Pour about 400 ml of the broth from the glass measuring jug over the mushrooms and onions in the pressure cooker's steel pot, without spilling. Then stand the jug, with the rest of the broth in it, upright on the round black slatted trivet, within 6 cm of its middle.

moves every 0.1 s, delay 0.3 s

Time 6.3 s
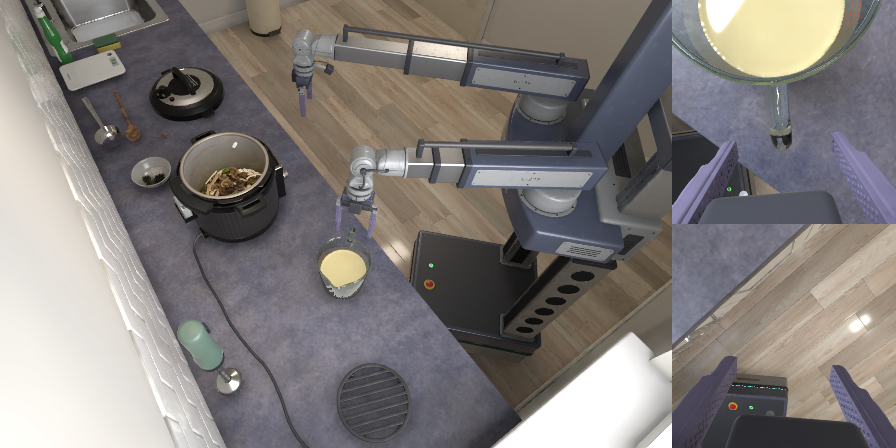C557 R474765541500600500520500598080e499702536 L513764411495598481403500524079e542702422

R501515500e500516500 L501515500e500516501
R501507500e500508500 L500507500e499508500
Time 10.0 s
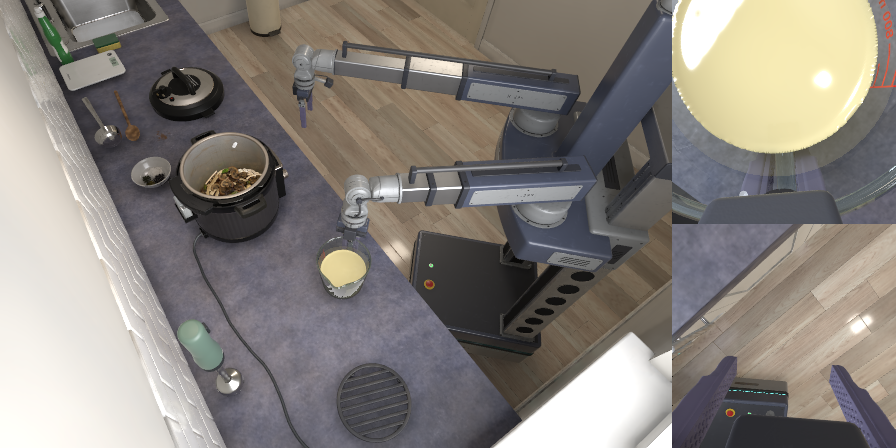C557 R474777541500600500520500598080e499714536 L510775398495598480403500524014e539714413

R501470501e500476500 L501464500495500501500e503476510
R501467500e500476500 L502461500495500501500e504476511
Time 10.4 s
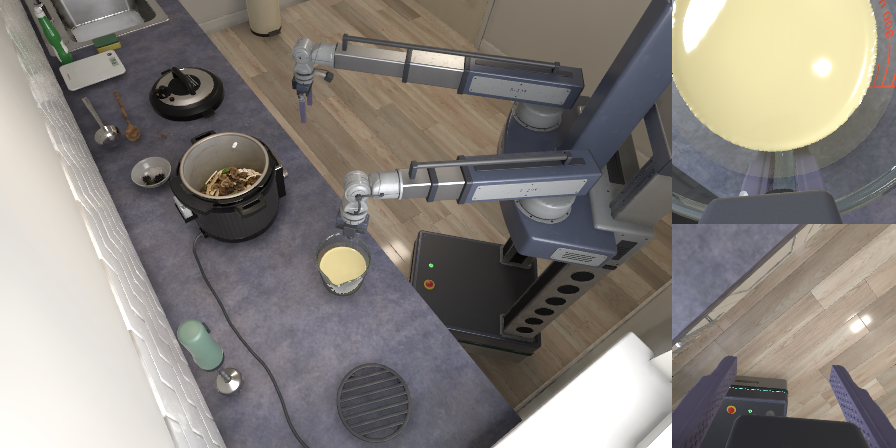C557 R474770541500600500520500598080e499707536 L510769398496598483403500524014e538707412

R501467500e500476500 L501463500e501476503
R501468501e500476500 L502464500e502476502
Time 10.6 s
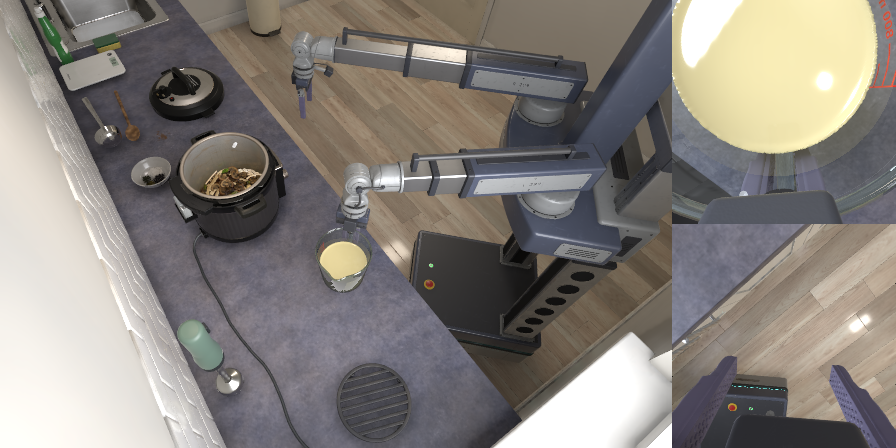C557 R474765541500600500520500598080e499702536 L510763398495598480403500524014e539702413

R502468501e500476500 L502464500498500501500e502476502
R502468501e500476500 L502464500e501476502
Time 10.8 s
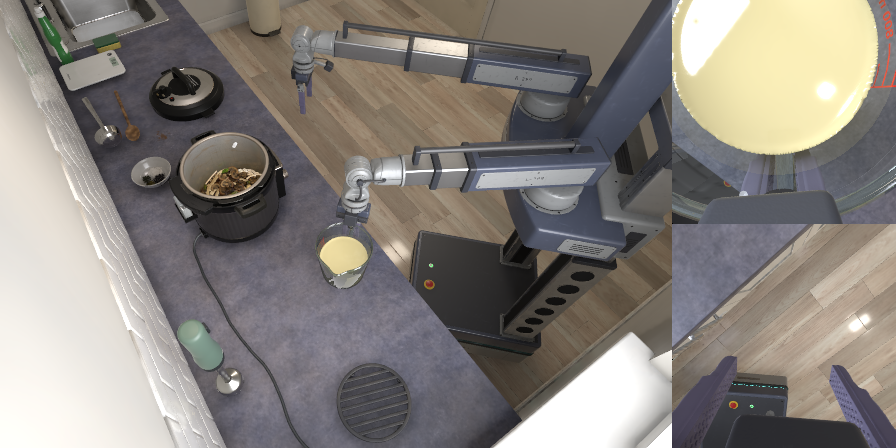C557 R474760541500600500520500598080e499697536 L510758398495598479403500524014e539697414

R502468500e500476500 L501464500e501476502
R501468500e500476500 L501465500e500476502
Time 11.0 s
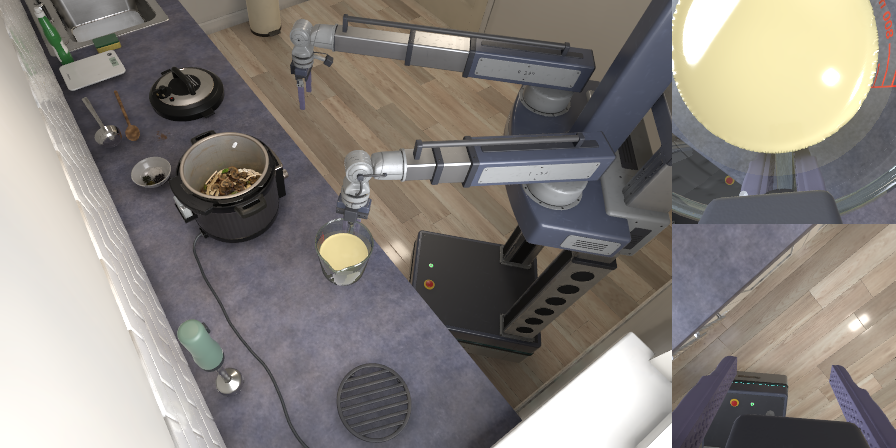C557 R474755541500600500520500598080e499692536 L510753398495598479403500524014e539692414

R501468500e500476500 L501465500e500476502
R501467501e500476500 L502463500e501476502
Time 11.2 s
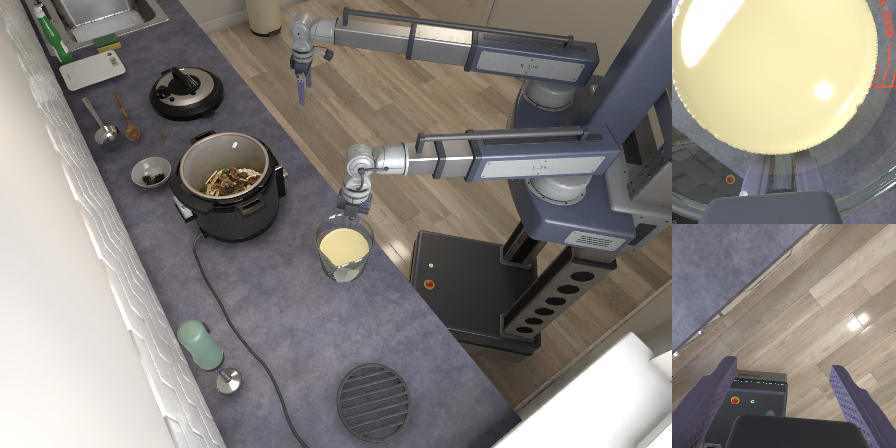C557 R474750541500600500520500598080e499687536 L510748398495598478403500524014e539687414

R502467501e500476500 L502463500e501476502
R502468501e500476500 L502464501e500476502
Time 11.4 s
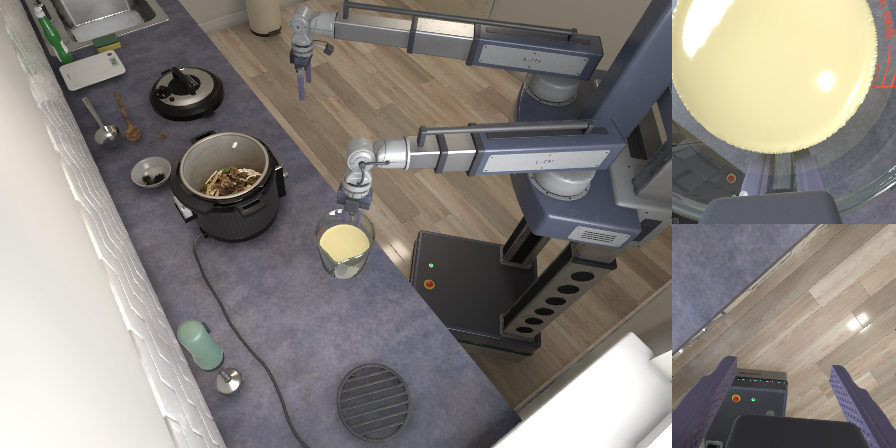C557 R474745541500600500520500598080e499682536 L510743398495598478403500524014e539682414

R502467501e500476500 L501463501e500476502
R501468500e500476500 L501464500e500476501
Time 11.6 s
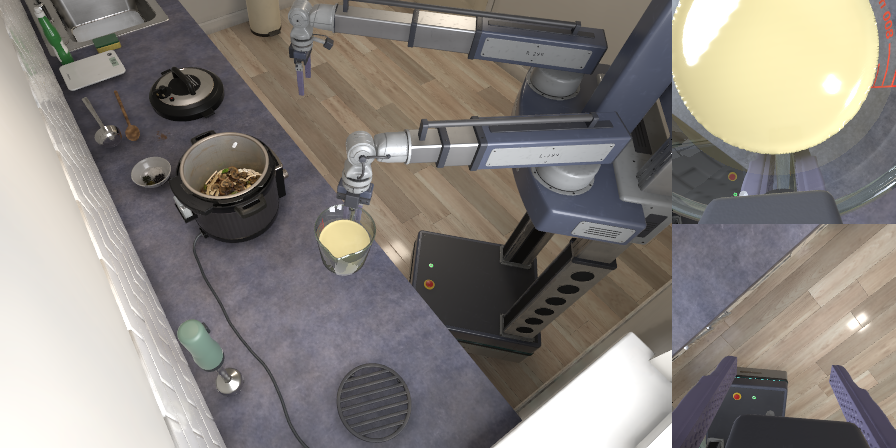C557 R474740541500600500520500598080e499677536 L510738398495597478403500524014e539677414

R501468500e500476500 L501464500e500476501
R502467500e500476500 L502464500e500476501
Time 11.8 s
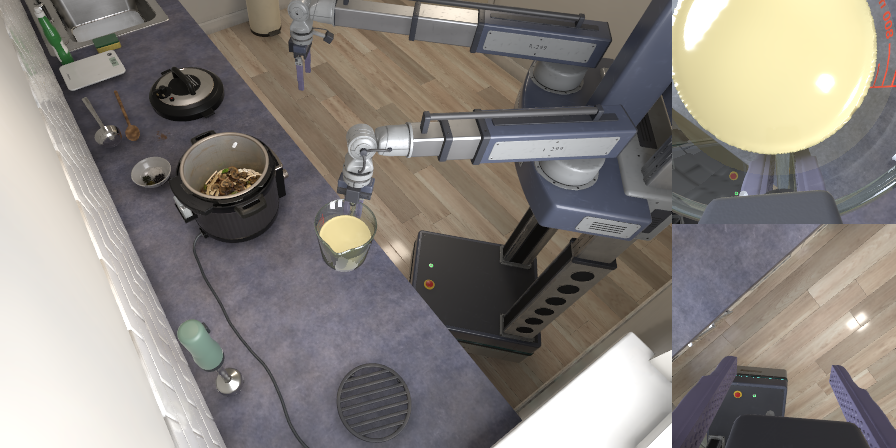C557 R474735541500600500520500598080e499672536 L510733398494597478403500524014e539672414

R502468501e500476500 L502464500e500476502
R502468501e500476500 L502464500e500476502
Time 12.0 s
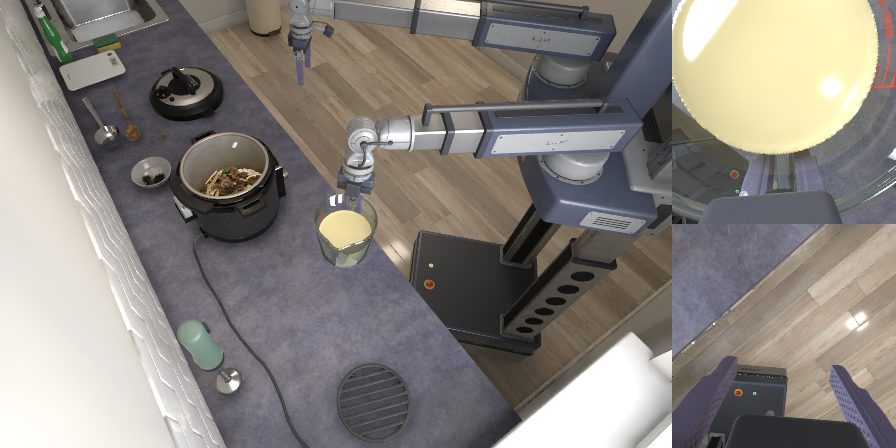C557 R474730541500600500520500598080e499667536 L510728398494597478403500524014e539667414

R501468501e500476500 L502465501e500476501
R502471500e500476500 L502468501e499476500
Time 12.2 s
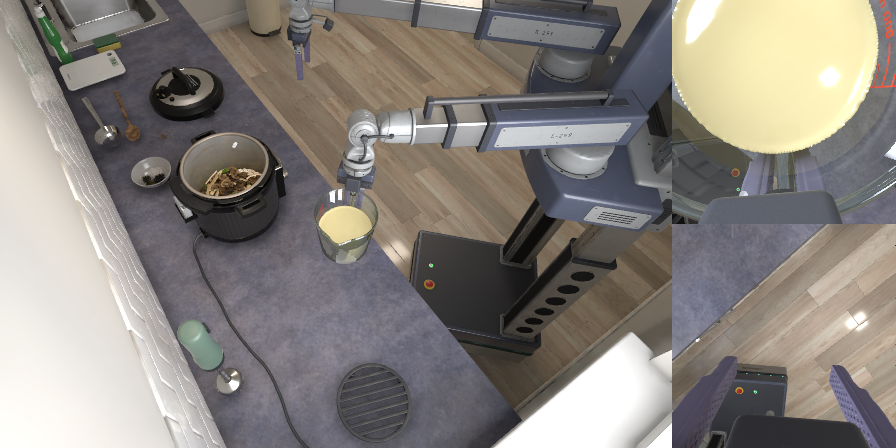C557 R474725541500600500520500598080e499662536 L510723398495597478403500524014e539662414

R502475500e500477500 L502472500e499477499
R502482500e500483500 L501478500e498483497
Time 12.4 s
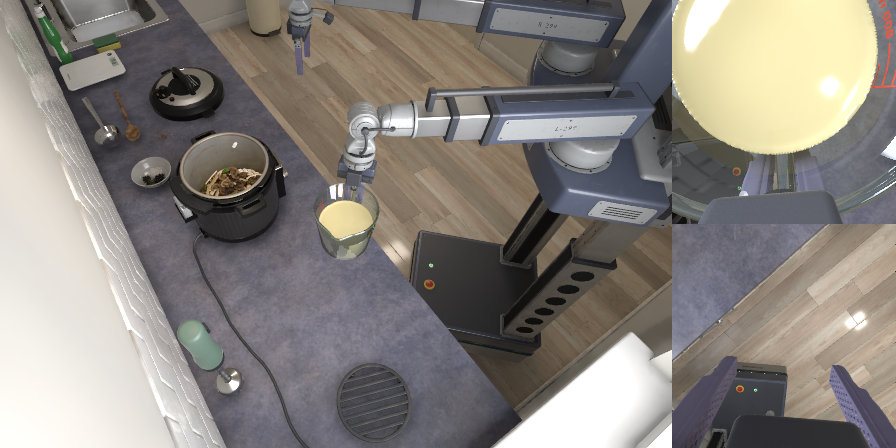C557 R474720541500600500520500598080e499657536 L510718398495597478403500524014e539657414

R501490501 L501485500
R501497501
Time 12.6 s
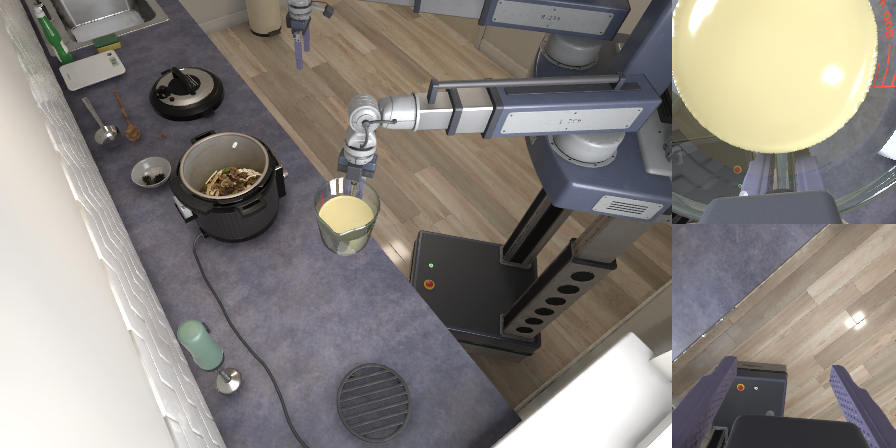C557 R474715541500600500520500598080e499652536 L510713398495598479403500524014e539652414

hold
hold
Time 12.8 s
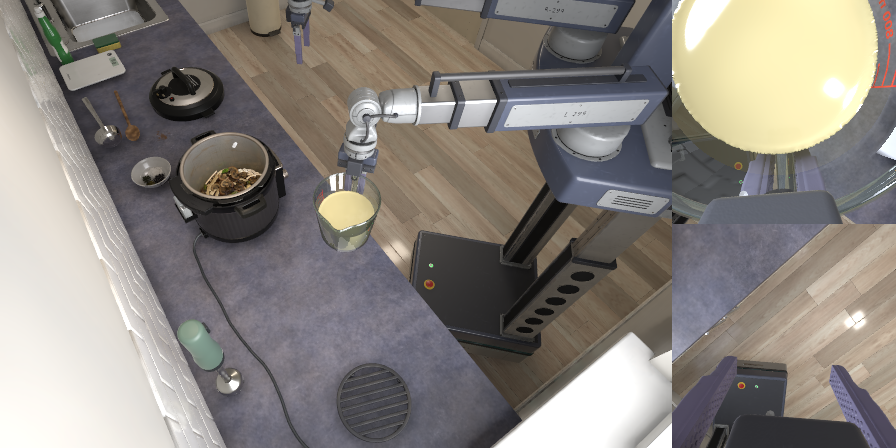C557 R474710541500600500520500598080e499648536 L510709398495598480403500524014e539648413

L502493500
hold
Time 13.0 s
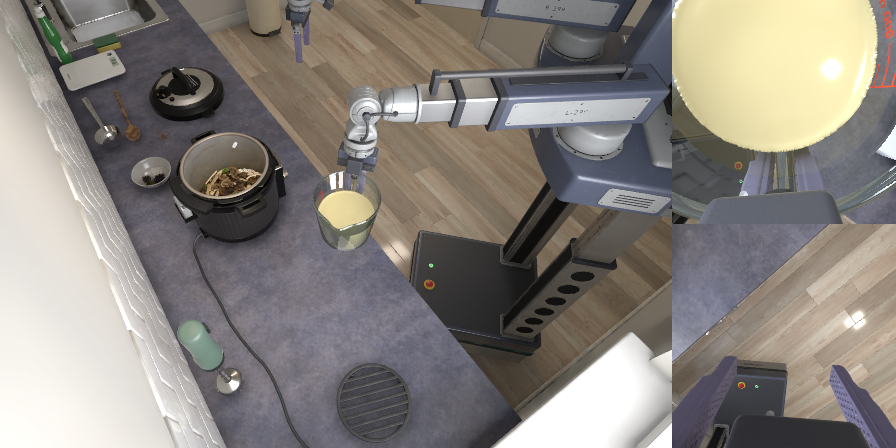C557 R474710541500600500520500598080e499647536 L510709398495598480403500524014e539647413

hold
L502493501496501501500
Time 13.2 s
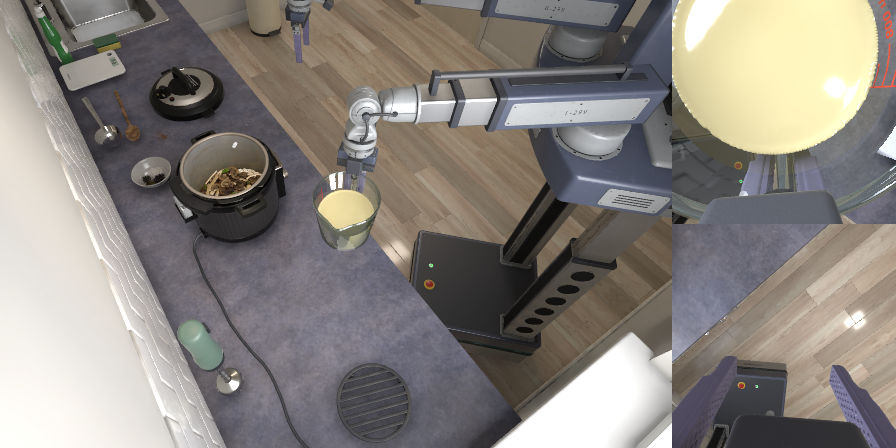C557 R474710541500600500520500598080e499647536 L510709398495598480403500524014e539647413

L502493501496502501500
L503493502497504501500
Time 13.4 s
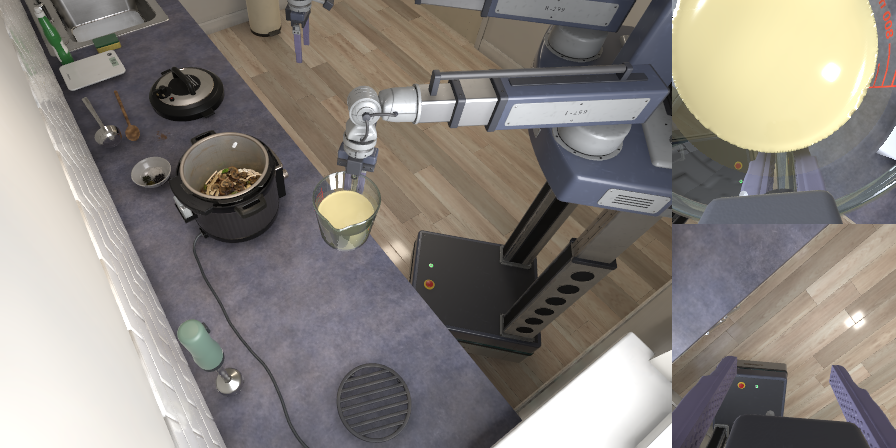C557 R474710541500600500520500598080e499647536 L510709398495598480403500524014e539647413

L504494503498505500500
L504494504498507500500
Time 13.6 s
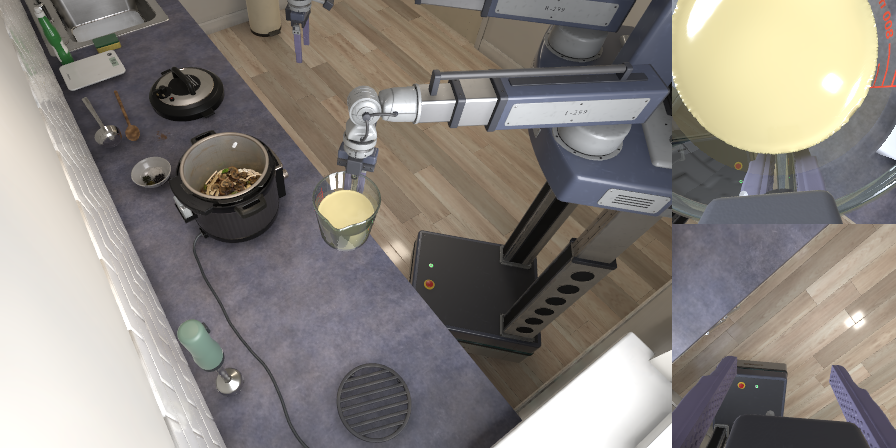C557 R474710541500600500520500598080e499647536 L510709398495598480403500524014e539647413

L504494505497510500500
L504494506497513501500
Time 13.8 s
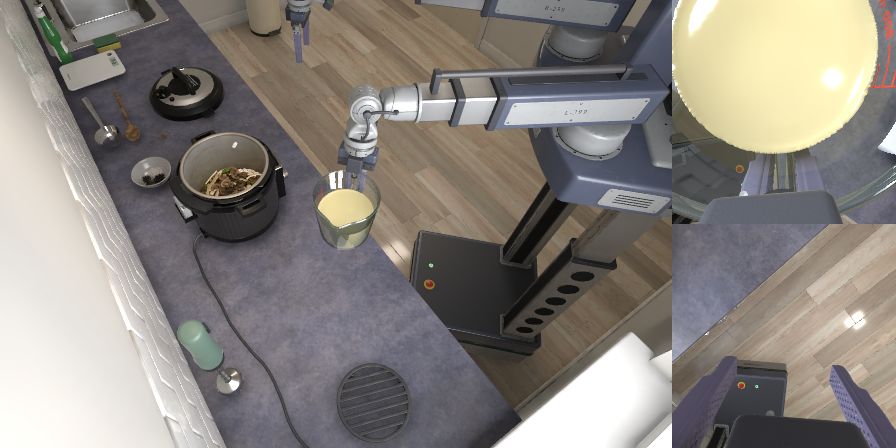C557 R474710541500600500520500598080e499647536 L510709399494598479404500527014e540647414

L505494506498514501500
L505494506498516501500
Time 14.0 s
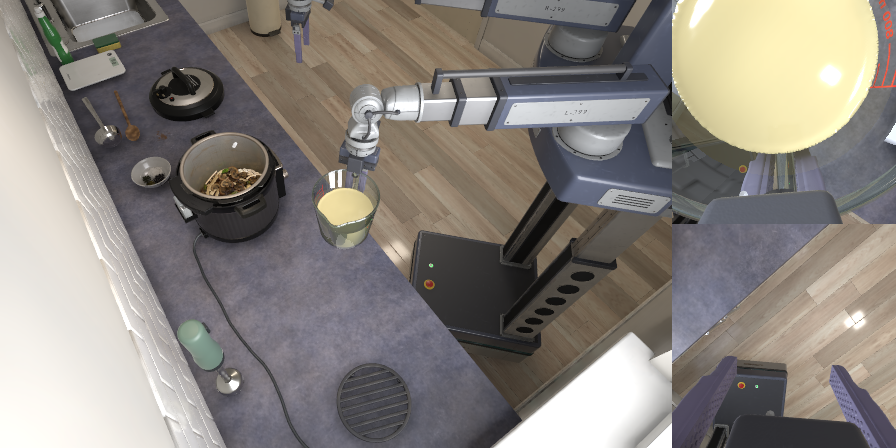C557 R474710541500600500520500598080e499647536 L511709399494598480405500531014e540647414

L505494504498517501500
L504494504498518501500
